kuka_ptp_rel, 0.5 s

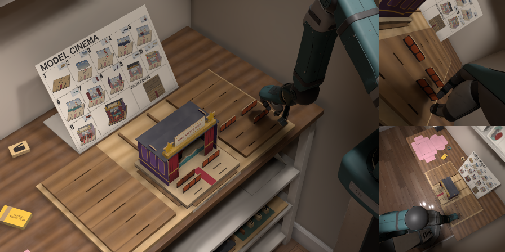R joints 107 55 121 -39 -25, -85 -477 82, -28 -8 -96, 4 -100 7, 5, tips 15 32 125, 16 62 125, 7 44 75. Torso joints 782. Base. Camera 959 321 1380, -45 -51 -73, -75 66 0

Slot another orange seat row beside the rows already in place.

PTP_REL {A1 -1.62, A2 4.51, A3 -6.42, A4 2.01, A5 0.03}
GRIP(0.0)
SET_thumb({thumb_x -0.1, thumb_y 6.8, thumb_z 0.8})
SET_index({index_x 0.1, index_y -4.3, index_z 0.0})
